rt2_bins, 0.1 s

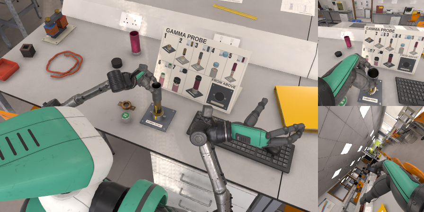R 391 -454 438, 83 -54 17, -56 -82 10, 96, tips 15 -12 123, 21 106 124, 4 106 125, -13 107 122, -28 104 102. L 547 -6 211, 26 -54 -80, -90 -43 0, 22, tips 15 -21 124, 15 -71 125, 6 -45 63, -10 -43 56, -22 -42 51. Base. Camera -127 -353 1019, 56 28 -78, 41 -91 -4

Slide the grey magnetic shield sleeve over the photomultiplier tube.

0 128 128 128 128 128 128 0 128 128 128 128 128 128 128 128 128 128 128 128 128 128 128 128 128 128 128 128 128 236 128 128 128 128 128 128 128 128 128 128 128 128 128 128 128 128 128 128
